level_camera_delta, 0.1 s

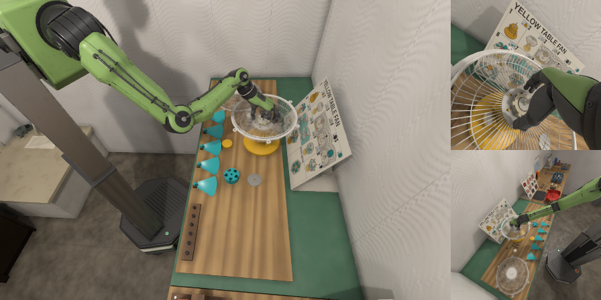R 118 719 716, 0 100 -8, 97 -2 -23, 72, tips 15 3 125, 23 90 125, 6 91 125, -10 41 66. Base. Camera 887, -5 79 61, 100 7 0

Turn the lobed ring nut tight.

R500503502489475500500t500500500i500501501m500501500r500500500 B500500500
